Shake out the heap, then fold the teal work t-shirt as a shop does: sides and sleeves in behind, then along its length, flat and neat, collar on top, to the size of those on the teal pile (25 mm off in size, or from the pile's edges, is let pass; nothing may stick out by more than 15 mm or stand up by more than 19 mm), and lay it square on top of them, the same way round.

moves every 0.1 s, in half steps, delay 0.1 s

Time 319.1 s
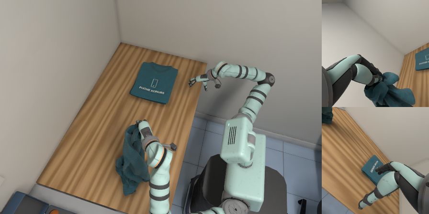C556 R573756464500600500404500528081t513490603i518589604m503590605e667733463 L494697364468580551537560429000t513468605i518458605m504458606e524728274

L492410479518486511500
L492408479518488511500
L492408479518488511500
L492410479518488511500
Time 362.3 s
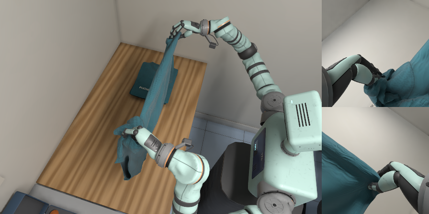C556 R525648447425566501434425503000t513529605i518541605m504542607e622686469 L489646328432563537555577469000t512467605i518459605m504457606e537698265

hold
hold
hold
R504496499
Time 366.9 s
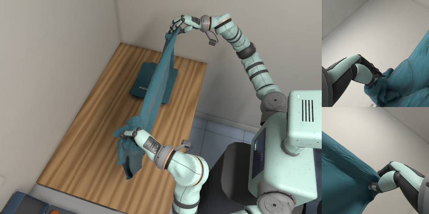C556 R524647447423564502436423502000t513529605i518541605m504542607e622687469 L489645327432563537555577469000t513467605i518459605m504457606e538698264

R501526491 L500478483
R501526491 L498478484
R501526491 L498478484500500500500
R497516492 L495472485
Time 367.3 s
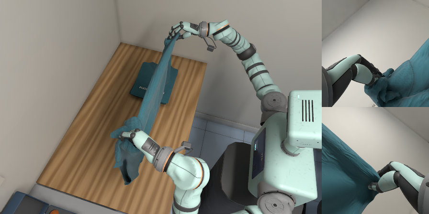C556 R524653446423564502436423502000t513529605i518541605m504542607e623689470 L488642324432563537555577469000t513467605i518459605m504457606e538695264

R479466501 L477438495
R467432508 L468422505
R504512499 L506512498
R542594487 L542596487
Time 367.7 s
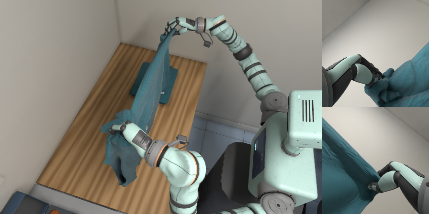C556 R520651446424565501436424502000t513529605i518541605m504542607e620689469 L484635323433564537556577469000t513467605i518458605m504457606e538689266

R515514495 L515514495
R475408507 L475410507
R496482501 L496482499e497490516
R537594489 L537594489
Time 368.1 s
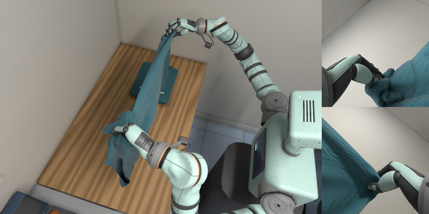C556 R520648446423564501436423502000t513529605i518541605m504542607e618687468 L485632323432563537555577469000t513467605i518458605m504457606e538687267

R532562489 L533562491
R509480495502500499500 L507480495
R497464499 L496466499
hold
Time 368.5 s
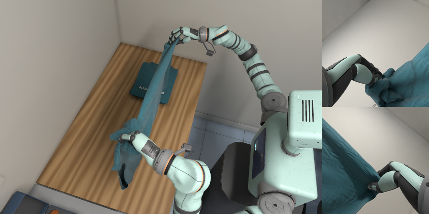C556 R524655445423564502436423502000t513529605i518541605m504542607e624690471 L488640322432563537555577469000t513467605i518458605m504457606e538694263

hold
hold
L505496496
hold
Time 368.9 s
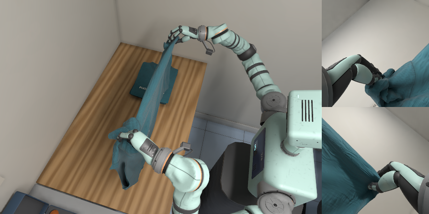C556 R523656445424565502435424502000t513529605i518541605m504542607e624690471 L487640323432564537556577469000t513467605i518458605m504457606e538694263

hold
hold
hold
hold
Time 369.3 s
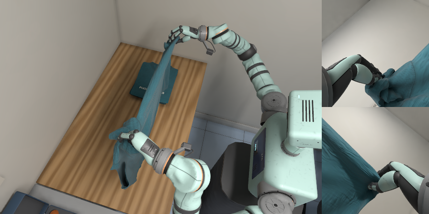C556 R524656445424565502436424502000t513529605i518541605m504542607e624690471 L488640322432563537555577469000t513467605i518458605m504457606e538694263

hold
hold
hold
hold
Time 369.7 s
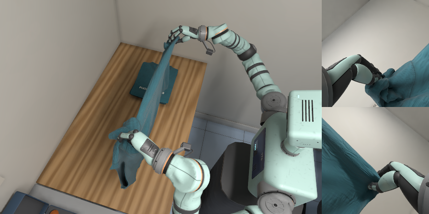C556 R524656445424565502436424502000t513529605i518541605m504542607e624690471 L488640322432563537555577469000t513467605i518458605m504457606e538694263

hold
hold
hold
hold
R503496497
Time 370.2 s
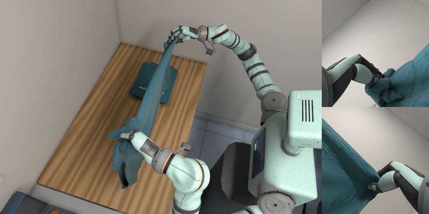C556 R524656445424565502436424502000t513529605i518541605m504542607e624690471 L488640322432564537555577469000t513467605i518458605m504457606e538694263

hold
hold
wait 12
R467512509501500515500 L467512509506500511500
R423530523500500530500 L423530521514500523500
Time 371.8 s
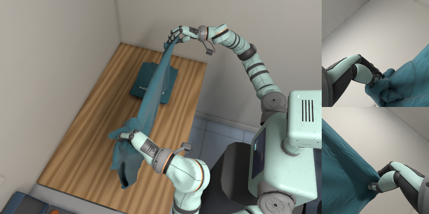C556 R521656445421561502439421502000t513529605i518541605m504542607e622693471 L485641323430561538553580471000t513467605i518458605m504457606e538696264

R368546540500500536500 L367546536519500529500
R328556552501500538500 L328556548520500533500
R333564548502500535500 L334562546518500534500
R358564537503502533500 L360562541517500530500
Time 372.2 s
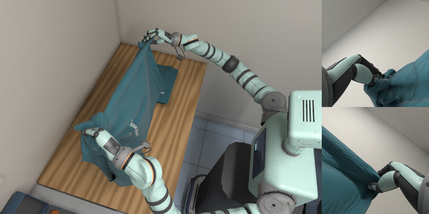C556 R487668456408539501461408502000t513530605i518541605m504542607e601708461 L451652333420538546534592482000t513467605i518458605m504457606e535708276

R387562529502502531500 L390562532516498526500
R428574519502502523500 L430574518511498519500
R467594509 L466596506
R502626499501502497500 L501624497499498498500
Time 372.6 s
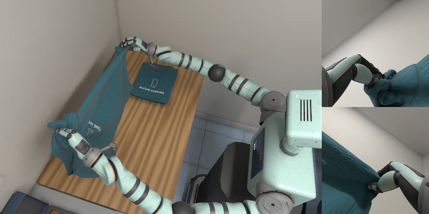C556 R469682461403524502476403501000t513530605i518542605m504542607e589708450 L433667339416524548521597489000t513467605i518458605m504457606e535707284

R530646489499500485500 L533646492493500487500
R555652483498500477500 L564650484489500481500
R576648475500500475500 L591648474486500477500
R591642470501500472500 L607644467483500476500
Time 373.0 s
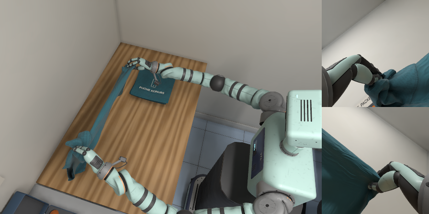C556 R479720458408539503461408502000t513530605i518541605m504542607e600735451 L444704335419538545534592483000t513467605i518458605m504457606e546741279

R599636467500500470500 L613638466485500476500
R599628467499498473500 L613630466486500477500
R595620469500498475500 L610624468486502477500
R589614471500498475500 L606620469488502479500
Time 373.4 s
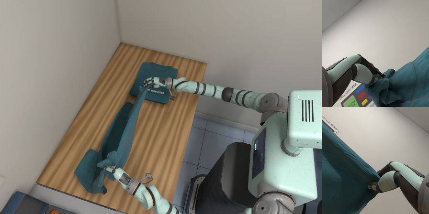C556 R500750452418557503443418502000t513529605i518541605m504542606e622755448 L469734328427556540549583473000t513467605i518458605m504457606e567763270

R586606472498498477500 L601612473489500481500
R580596474499500479500 L595602475489500481500
R576588475500500481500 L591596474490502482500
R575580473500498481500 L593592474490502482500
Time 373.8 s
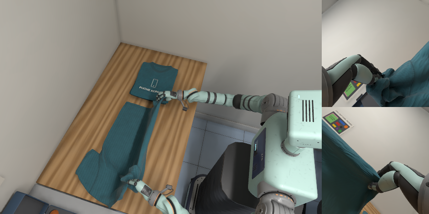C556 R519772447428569503431427502000t513529605i518541605m504541606e639764444 L490758322435568535559574467000t513467605i518458605m504457606e590773262

R574574474500498481500 L596590472490502482500
R574568476498500482500 L594586473490502482500
R572562477498500482500 L593580474490500484500
R569552478500498483500 L587572476491500486500
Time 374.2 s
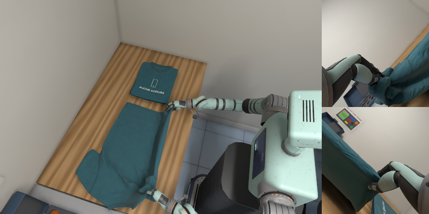C556 R535789441438578502422438503000t513529605i518541605m504541606e654767440 L511778315444577529567563462000t513467605i518458605m504457606e612775256

R557538482500498487500 L571556479493500487500
R531518491500500494500 L538530489
L512506498499502496500
L500498500
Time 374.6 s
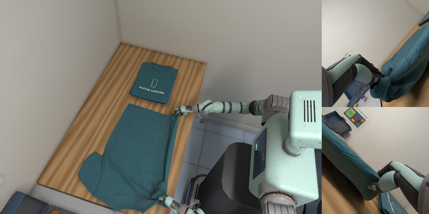C556 R543794439442582502418442502000t513529605i518541605m504541606e660767438 L521786313448581527571558460000t513467605i518458605m504457606e621774253

hold
hold
hold
L500496500
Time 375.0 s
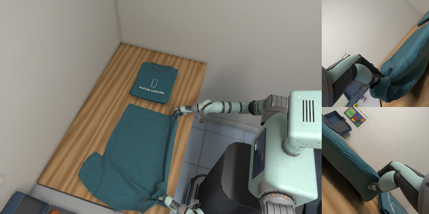C556 R543794439443582502418443502000t513529605i518541605m504541606e660767439 L521786313449582527571558460000t513467605i518458605m504457606e621774253

R502496499499500498500
hold
hold
E500503
E502521
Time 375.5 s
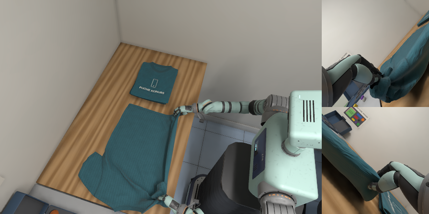C556 R543794439443582502418443503000t513529605i518541605m504541606e660767439 L520786313449582527571558460000t513467605i518458605m504457606e620774253

E505551
E509578
E510590
E509578
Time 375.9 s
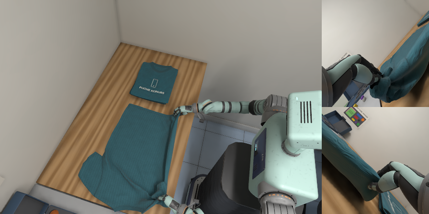C556 R543794439443582502418443503000t513529605i518541605m504541606e660767439 L520786313449581527571558460000t513467605i518458605m504457606e620774253

E506550
hold
hold
hold
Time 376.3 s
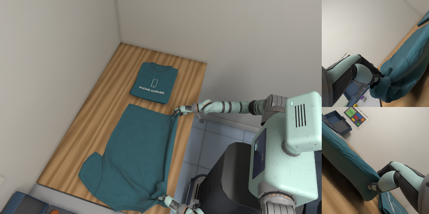C556 R543794439443582502418443503000t513529605i518541605m504541606e660767439 L520786313449581527571558460000t513467605i518458605m504457606e620774253

hold
hold
hold
R515506495501500496500 L517508493498500499500
R529516491500500492500 L531518491496500495500
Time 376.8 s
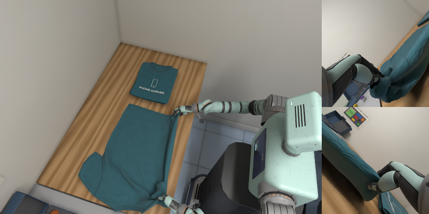C556 R544795439444583502417444503000t513529605i518541605m504541606e661767439 L522787312449582527571557459000t513467605i518458605m504457606e622774253

R535518492499498490500 L536520489496500493500
R535518492499498490500 L536520489496500493500
R533518490499500490500e523502487 L536520489496500493500
R531518491501500489500e521502486 L535522490496500493500
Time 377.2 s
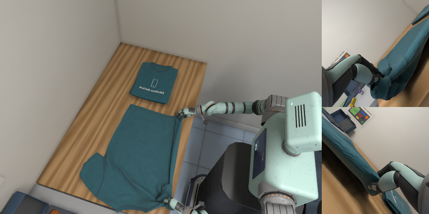C556 R552800437451587501413451502000t513529605i518541605m504541606e666767437 L530793310454585524574552458000t513466605i518458605m504457606e629772251

R529518493500500487500 L532522488496500495500
R526516495500500487500 L532522488496500495500
R524516495499500488500 L533524490496500493500
R524514495499500488500 L533524490496500493500
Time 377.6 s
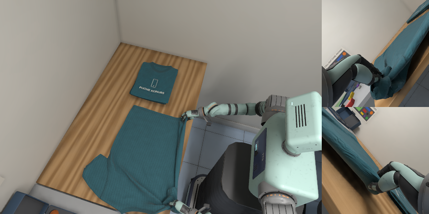C556 R558805435459591501409459503000t513529605i518541605m504541606e669766437 L537798308457588522576548456000t513466605i518458605m504457606e635770250

R526514495500500487500 L533522490496500493500
R524514495501500489500 L531522491496500493500
R513508496500500494500 L517512493
L505502496
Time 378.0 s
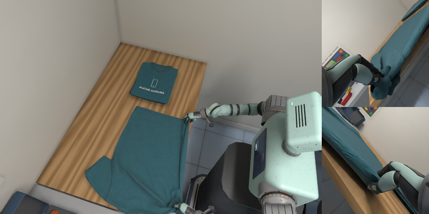C556 R563808435466594501406466503000t513529605i518541605m504541606e672766436 L543803306461590520578543455000t513466605i518458605m504458606e640768250

hold
hold
hold
hold
hold
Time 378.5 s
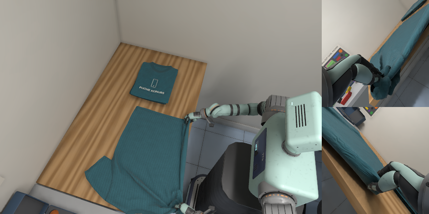C556 R562808434466594501406466503000t513529605i518541605m504541606e672766436 L543803306461590520578543455000t513466605i518458605m504457606e640768250

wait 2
Lt504469482i497520489m500511493
Lt501491496i499500499m499494499
Lt499519501i500476501m499476500
Lt499530500i500469500m499473499
Lt499533499i500472498m500478499
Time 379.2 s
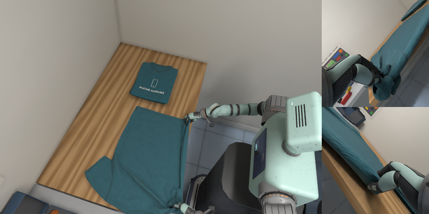C556 R562808435466594501406466503000t513529605i518541605m504541606e672766436 L543803306461590519578543455027t513479605i518440607m504439606e640768250

Lt500519499i500485499m500487499
Lt500506499
Li500499500
L501494498497500497500i500499500m500498500
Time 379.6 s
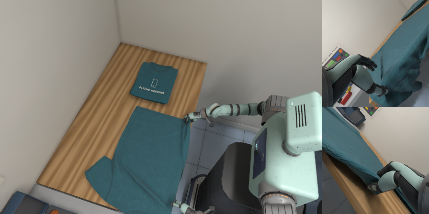C556 R562808435466594501406466502000t513529605i518541605m504541606e672766436 L543803306461590519578543455058t513496604i518425605m504426605e640768250

L505488490493500490500
L509484487491500484500t500501500e494500493
L509482487490500482500m500499500e490502495
L508482485489500483500t500502500i500499500m500499500
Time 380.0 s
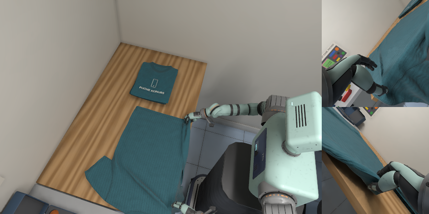C556 R562808434466594501406466502000t513529605i518541605m504541606e672766436 L545801304469594515582534453059t513496604i518425605m504425605e639768249

L508482485489500484500m500499500
L506474484492500486500
L499458482492500488500
L494448479493500490500
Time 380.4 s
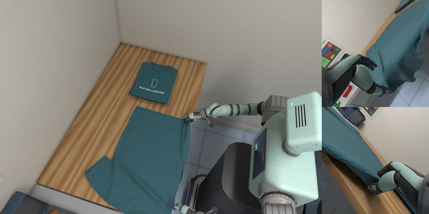C556 R562808435466594501406466502000t513529605i518541605m504541606e672766436 L546795300481598507585519451061t513498604i518424605m504424605e634767245

L492446479495500491500
L492446479495500491500
L492446479495500491500
L494458485496500493500
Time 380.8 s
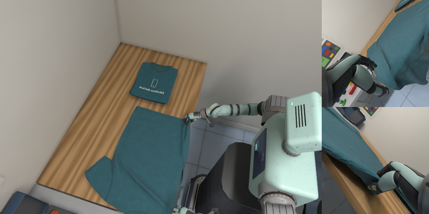C556 R562808434466594501406466502000t513529605i518541605m504541606e672766436 L545783295488599503586512450061t513498604i518424605m504424605e624766239

L498480492
hold
hold
hold
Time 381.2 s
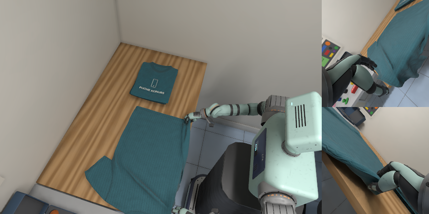C556 R562808434466594501406466502000t513529605i518541605m504541606e672766436 L544781294490599502586510450061t513498604i518424605m504424605e622765238

L500498500
hold
hold
hold
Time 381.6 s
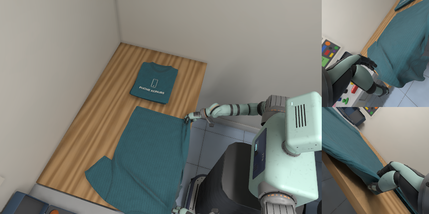C556 R562808434466594501406466502000t513529605i518541605m504541606e672766436 L544781294490599502586510450061t513498604i518424605m504424605e622765238

hold
hold
hold
hold
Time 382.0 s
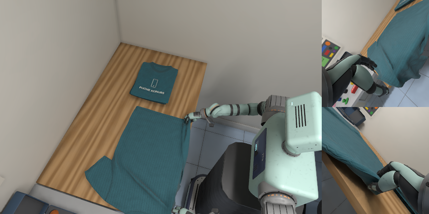C556 R562808434466594501406466502000t513529605i518541605m504541606e672766436 L544781294490599502586510450061t513498604i518424605m504424605e622765238

hold
hold
hold
hold
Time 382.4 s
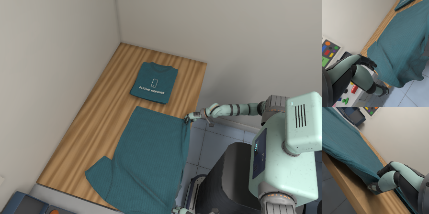C556 R562808434466594501406466502000t513529605i518541605m504541606e672766436 L544781294490599502586510450061t513498604i518424605m504424605e622765238

R511498501
R522498504
R524496505
R524498505
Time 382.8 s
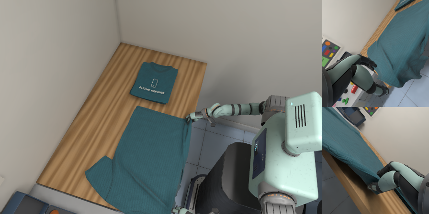C556 R566808435466594501406466502000t513529605i518541605m504541606e675764437 L544781294490599502586510450061t513498604i518424605m504424605e622765238

R526498505
R526498505
R524498505
R522498504
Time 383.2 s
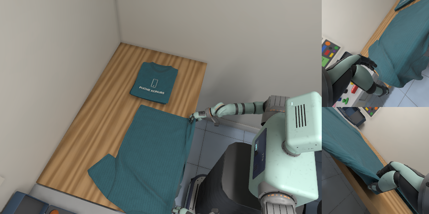C556 R571808436466594501406466503000t513529605i518541605m504541606e680761437 L544781294490599502586510450061t513498604i518424605m504424605e622765238

R515498502
hold
hold
hold
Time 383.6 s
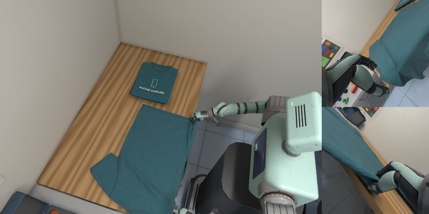C556 R573808437466594501406466502000t513529605i518541605m504541606e682760437 L544781294490599502586510450061t513498604i518424605m504424605e622765238

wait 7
Rt504538479i497478487m501487492
Rt502520491i499494496m500501498
Rt500492499i500520502m500518500
Rt500477499i500527501m500527500
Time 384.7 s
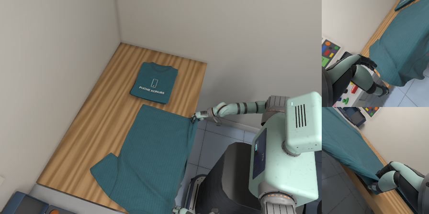C556 R573808437466594501406466502000t513530605i518543605m503543606e682760437 L544781294490599502586510450061t513498604i518424605m504424605e622765238

Rt499472500i500530499m500525500
Rt499481500i500518498m500517499
Rt500493500i500507499
Rt500499500m500503500
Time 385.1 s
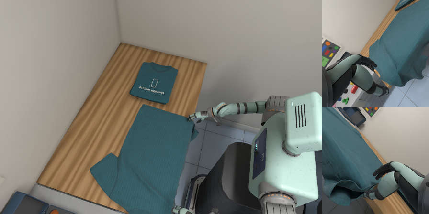C556 R573808437466594501406466502053t512506605i518573605m503571605e682760437 L544781294490599502586510450061t513498604i518424605m504424605e622765238

Ri500499500
hold
R502494501499500498500
R507484508499500496500i500501500
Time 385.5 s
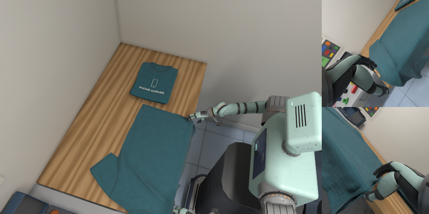C556 R573808437466594501406466502053t513506605i518572605m503572605e682760437 L544781294490599502586510450061t513498604i518424605m504424605e622765238

R510478514500500494500t500499500m500501500
R511476516500500492500
R511476516500500492500t500498500i500502500m500502500
R511476516500500492500
